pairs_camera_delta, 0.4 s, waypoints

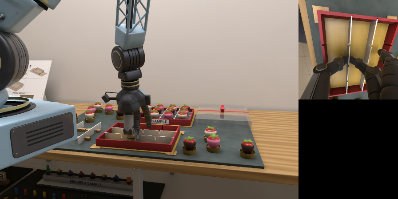R -53 125 932, 5 93 36, 24 -36 90, 0, tips 0 -13 175, 30 95 176, 0 10 178, -30 95 176. Camera 353, -2 -98 -21

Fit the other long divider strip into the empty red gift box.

position x=-2 y=-20 z=-3 grip=+16 thumb thumb_x=+0 thumb_y=-10 thumb_z=+1 index index_x=+0 index_y=+15 index_z=-8 middle middle_x=+0 middle_y=+9 middle_z=+0 ring ring_x=+0 ring_y=+14 ring_z=-8
